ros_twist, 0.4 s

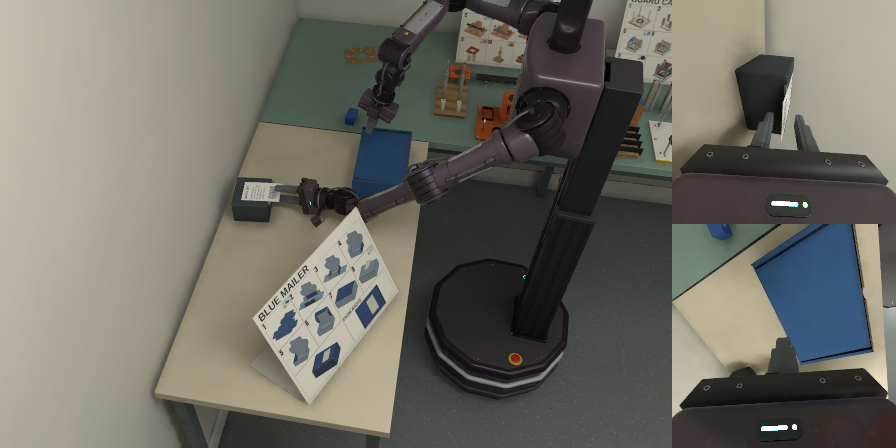R 540 -39 1004, 24 3 -97, -95 23 -23, 0. L 757 201 898, 99 -3 -14, 14 -1 99, 30. Base. Camera 217 1504 2382, 18 -63 -76, -96 -27 0

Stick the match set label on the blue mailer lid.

right_twist: {linear: {x: 0.000, y: 0.000, z: 0.000}, angular: {x: 0.00, y: 0.00, z: 0.00}}
right_gripper: {position: 0.000}
left_twist: {linear: {x: 0.000, y: 0.000, z: 0.000}, angular: {x: 0.00, y: 0.00, z: 0.00}}
left_gripper: {position: 0.000}
cmd_vel: {linear: {x: 0.000, y: 0.000}, angular: {z: 0.000}}
